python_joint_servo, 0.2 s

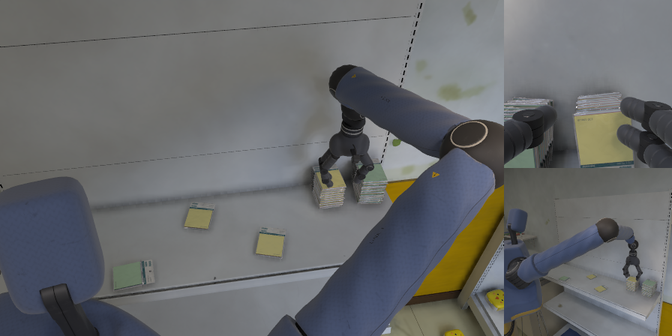R joints 123 29 -127 88 -72 28 34, 869 -245 151, 1 -1 -100, -35 94 -1, 63, tips 0 -43 177, 15 42 178, -15 42 178. Torso joints 878. Base. Camera -138 -337 1082, 69 27 -67, 35 -94 -1
arm.servo_j([2.142, 0.509, -2.215, 1.535, -1.249, 0.486, 0.589])
arm.gripper.move(0.063)
arm.move_thumb(0.000, -0.043, 0.177)
arm.move_index(0.015, 0.042, 0.178)
arm.move_middle(-0.015, 0.042, 0.178)
torso.move(0.878)
base.move(0.000, 0.000, 0.000)

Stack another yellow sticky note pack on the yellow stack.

arm.servo_j([2.131, 0.533, -2.164, 1.668, -1.243, 0.439, 0.744])
